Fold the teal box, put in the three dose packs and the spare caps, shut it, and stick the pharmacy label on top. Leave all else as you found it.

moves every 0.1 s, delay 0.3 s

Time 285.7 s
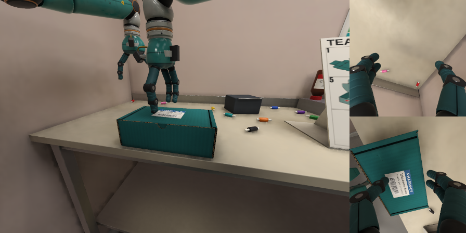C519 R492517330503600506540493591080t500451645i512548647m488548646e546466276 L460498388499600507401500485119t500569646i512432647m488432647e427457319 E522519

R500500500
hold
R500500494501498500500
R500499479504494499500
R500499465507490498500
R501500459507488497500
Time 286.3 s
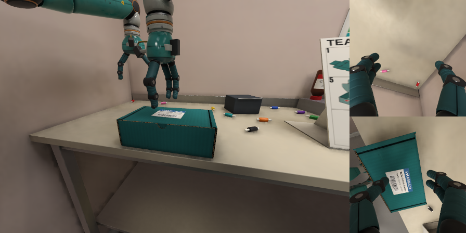C519 R493514330503600506540493591080t500451645i512548647m488548646e546464276 L460498388499600507401500485119t500569646i512432647m488432647e427457319 E522519

R501503462507490497500e524500498
R501513475506494498500
R502520487506497498500
R503522496505499498500
R504517502504500499500
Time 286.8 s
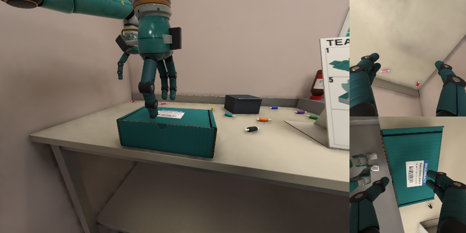C519 R493514314504598519524480595080t500451645i512548647m488548646e560466276 L460498388499600507401501485119t500569646i512432647m488432647e427457319 E522519

R504509510
R504503516501500500500
R504500518
R504499519
R504499519
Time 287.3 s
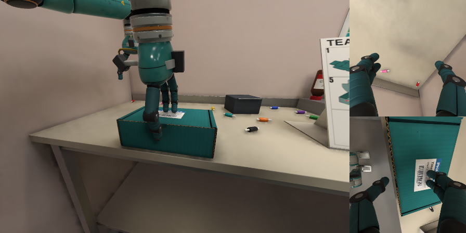C519 R494523312506596528521472594080t500451645i512548647m488548646e563470276 L460498388499600507401500485119t500569646i512432647m488432647e427457319 E522519

R503497515500500500500
R500489505498500500500t500501500
R497482498495500501500
R495478499490500502500
R495480502489500503500
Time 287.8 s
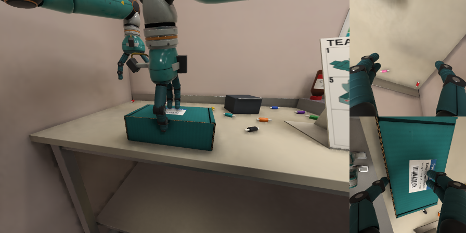C519 R496523322506596528521472594080t500450646i512548647m488548646e562470276 L460498388499600507401500485119t500569646i512432647m488432647e427457319 E522519

R496488502493500502500
hold
hold
R498501503499493500500t500501500i500499500m500498500
R496501507498486499500t500510500i500490500m500490500
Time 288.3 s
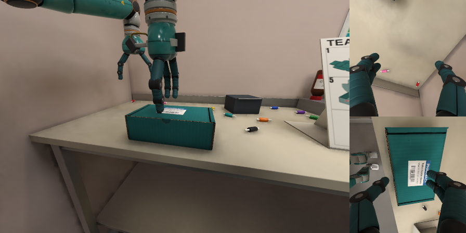C519 R495513322503599514522485597080t500451646i512548647m488548646e557465276 L460498388499600507401500485119t500569646i512432647m488432647e427457319 E522519

R495501508498483499500t500512500i500488500m500488500
R495501508498483499500i500488500m500488500
R495501508497483500500t500510500i500489500m500490500e489496500
R495501508497483500500t500506499i500496499m500496499
R494501508498483499500t500502500i500497500m500498500
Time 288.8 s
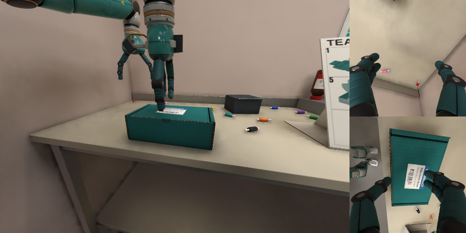C519 R493513324502599512508488599069t500456646i512543647m488542647e554465277 L460498388499600507401500485119t500569646i512432647m488432647e427457319 E522519

R494502508498483499500t500504499i500496499m500496499
R495501508498482499500t500513497i500489498m500490498
R495501508498483499500t500503500i500498500m500498500
R495501507498483499500t500510498i500493499m500493499
R495502507498483499500t500495502i500504501m500504502
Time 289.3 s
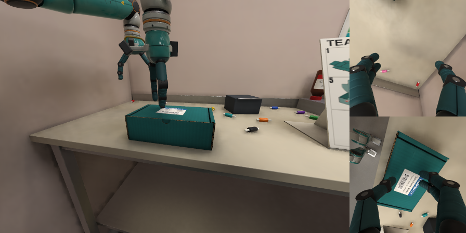C519 R490515328500600506473494596047t500467645i512531646m488532646e547464276 L460499388499600507401500485119t500569646i512432647m488432647e427457319 E522519

R495503507498484499500
R495506507498485499500
R497511504499491500500
R500514502500497500500
R509510499t500499500
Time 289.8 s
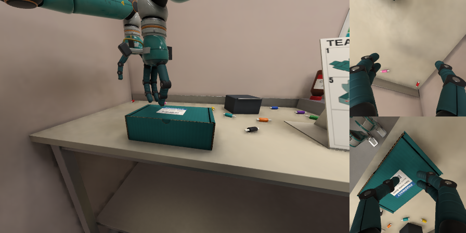C519 R487516332500600501444499583038t500472645i512527646m488528647e536463275 L460498388499600507401500485119t500569646i512432647m488432647e427457319 E522519

R516503496
R521501495
R521501495
R520501496m500499499e526500502
R521501496t500499500e525499502
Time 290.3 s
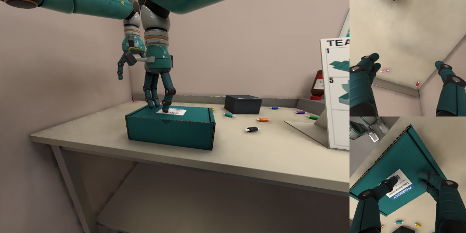C519 R489520333500600500437500578043t500470646i512529646m488531647e539466276 L460498388499600507401501485119t500569646i512432647m488432647e427457319 E522519

R521501495
R520501495
R520501496t500498500m500497500
R520501496499500500500
R521501495
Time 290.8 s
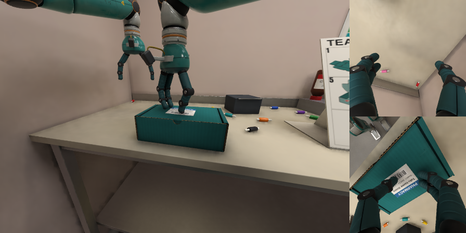C519 R500520330500600501437499578043t500470645i512529646m488531646e553467277 L460498388499600507401500485119t500569646i512432647m488432647e427457319 E522519

R520498495
R517482496501501500500t500501500m500497500
R512467497502502500500
R506473498
R501490499m500501500
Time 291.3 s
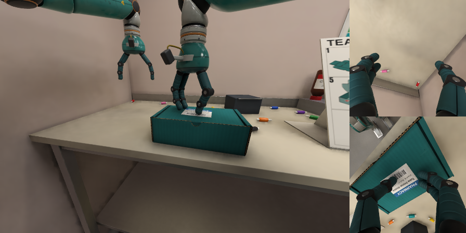C519 R511520328500600500437500578044t500468645i512529646m488530647e565468275 L460498388499600507401501485119t500569646i512432647m488432647e427457319 E522519

hold
Rm500502500
R502502500
R509512499499499500500
R516522498498499500500
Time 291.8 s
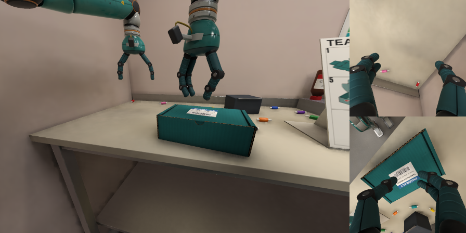C519 R515510327500600502438499579043t500469645i512529646m488529647e568464275 L460498388499600507401500485119t500569646i512432647m488432647e427457319 E522519

R513524498498499500500e512511497
R505519500
R500510500
R499502500
R500494500
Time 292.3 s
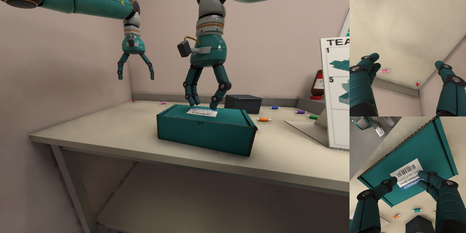C519 R519517326500600500437500578043t500469645i512529646m488530647e572467274 L460498388499600507401500485119t500569646i512432647m488432647e427457319 E522519

R502487499
R513487495
R523492491
R525499491
R521504493
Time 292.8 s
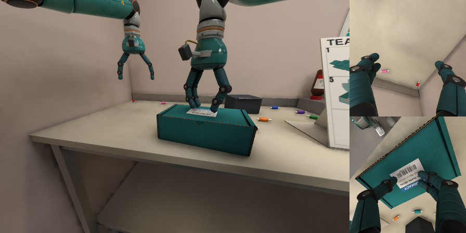C519 R520517326500600500437500578043t500469645i512529646m488530646e573467274 L460498388499600507401500485119t500569646i512432647m488432647e427457319 E522519

R512512496
R504515499
R500511500
R499502500
R499491500
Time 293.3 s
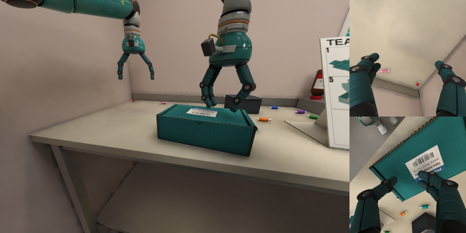C519 R530517322500600500437500578043t500469645i512529646m488530646e583469270 L460498388499600507401501485119t500569646i512432647m488432647e427457319 E522519

R499483500
R500486500
hold
hold
hold
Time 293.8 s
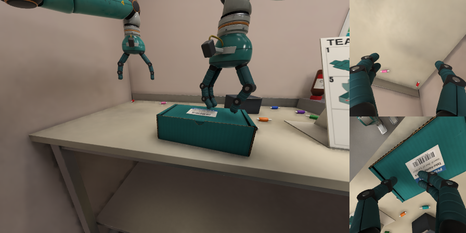C519 R530516322500600500437500578043t500469645i512529646m488530646e583468270 L460498388499600507401500485119t500569646i512432647m488432647e427457319 E522519

R502484500t500491500i500509500m500509500e501488499
R505469498501501500500t500483500i500518500m500517500e503480498
R512465496503505499500t500478500i500523500m500522500e510480494
R520471493504509498500e517478490
R526476492505511497500i500509500e521474486
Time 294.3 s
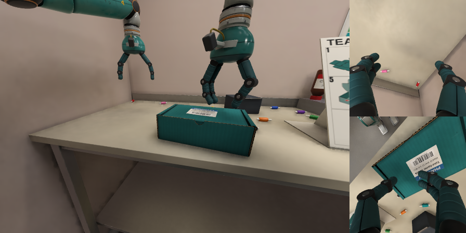C519 R531512322500600500437500578047t500467645i512531646m488532647e583465270 L460498388499600507401500485119t500569646i512432647m488432647e427457319 E522519

R530479492505512496500
R531480491505513497500
R531481491506513497500
R530480492506513496500e519484482
R528481492505513496500e516477481
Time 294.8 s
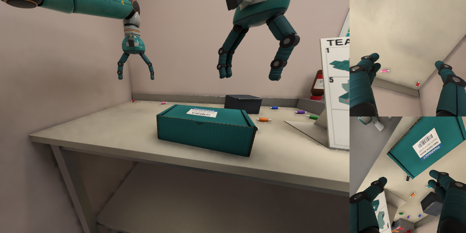C519 R542497319506600508451496587090t500446645i512553647m488553647e592454264 L460498388499600507401501485119t500569646i512432647m488432647e427457319 E522519

R517488495503508498500e509482487
R506497498
hold
hold
hold
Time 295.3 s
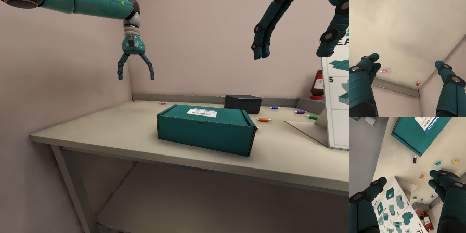C519 R557488315514598515470489595090t500446645i512554647m488553647e602445255 L460498388499600507401500485119t500569646i512432647m488432647e427457319 E522519

hold
hold
hold
hold
hold
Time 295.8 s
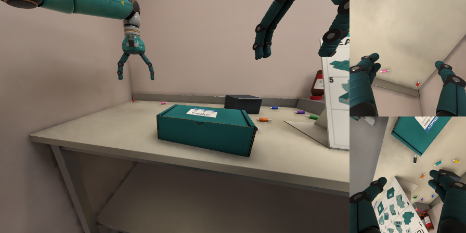C519 R557488315514598515470490595090t500446645i512554647m488553647e602445254 L460498388499600507401500485119t500569646i512432647m488432647e427457319 E522519

hold
hold
hold
hold
hold
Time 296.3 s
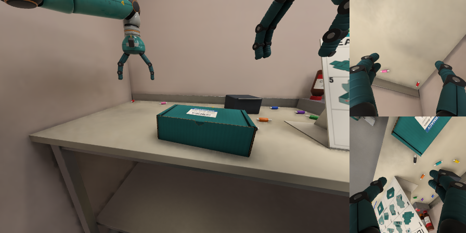C519 R557488315514598515470490595090t500446645i512554647m488553647e602445255 L460498388499600507401500485119t500569646i512432647m488432647e427457319 E522519

done
